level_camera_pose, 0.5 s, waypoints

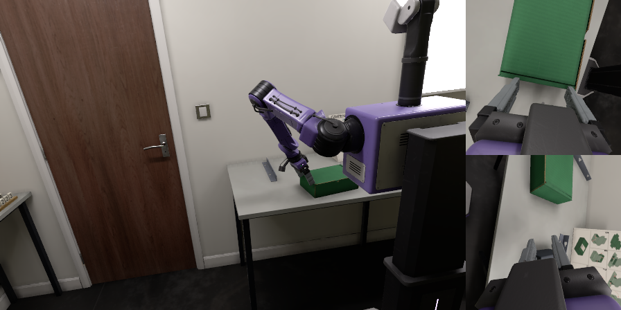R 723 570 1211, -55 68 49, -35 -72 60, 34. L 301 612 1223, 41 91 10, 27 -1 -96, 94. Base. Camera 695, -3 35 94, 100 10 0
R681643553445568549465428560034 L575653556541591510527499404094 B500500500

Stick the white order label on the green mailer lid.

R692643553440559554467420551034 L575655556539591511527501404094
